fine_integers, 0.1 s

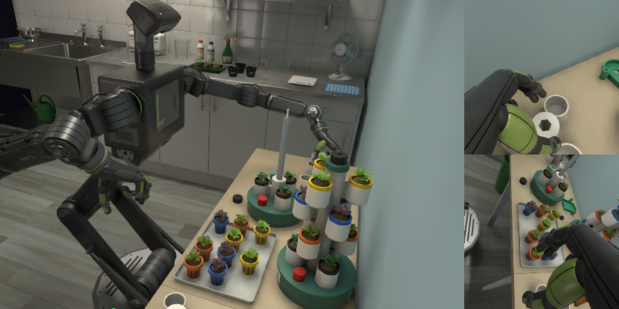R 220 -449 261, 0 -1 -100, 51 86 -1, 62, tips 15 8 124, 24 85 126, 7 86 125, -10 40 66, -21 39 59. L 640 254 108, -9 -52 -85, -98 18 -1, 61, tips 15 -8 124, 23 -85 125, 7 -85 125, -10 -40 66, -21 -39 60. Base. Camera 649 -1027 734, -26 86 -44, 95 32 6
22026,-44932,26126,8267,30299,-172,6217,1505,839,12447,2396,8529,12568,660,8583,12549,-965,3998,6575,-2112,3864,5911,63977,25368,10790,17085,-20529,4972,6148,1536,-839,12441,2332,-8491,12540,664,-8483,12480,-983,-4020,6615,-2143,-3877,5977,0,0,0

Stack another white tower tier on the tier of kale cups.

22021,-44956,26128,8267,30298,-170,6225,1501,868,12447,2393,8610,12563,655,8649,12541,-971,3979,6615,-2096,3889,5848,63870,25456,9208,17081,-20526,4973,6153,1559,-860,12442,2332,-8540,12536,661,-8494,12481,-987,-4027,6574,-2121,-3872,5980,-6,-7,0
